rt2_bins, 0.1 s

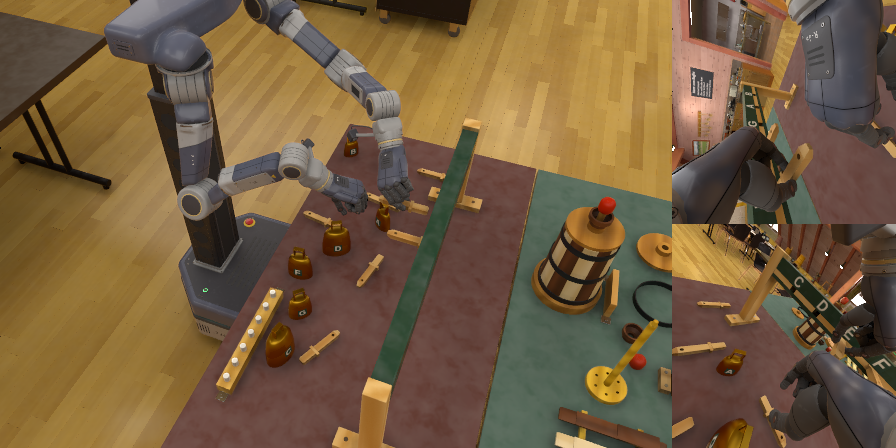R 496 -190 172, 14 6 -99, 91 39 16, 18, tips 15 24 125, 15 70 126, 7 44 75, -10 40 66, -22 39 60. L 627 -200 259, 54 0 -84, -1 100 0, 6, tips 15 -32 124, 16 -60 125, 7 -45 63, -10 -43 56, -22 -42 51. Base. Camera 814 -1154 1256, -24 62 -75, 93 36 0

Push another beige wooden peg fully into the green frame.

0 128 128 128 128 128 128 207 128 128 128 128 128 128 128 128 128 128 128 128 128 128 128 128 128 128 128 128 128 255 128 128 128 128 128 128 128 128 128 128 128 128 128 128 128 128 128 128
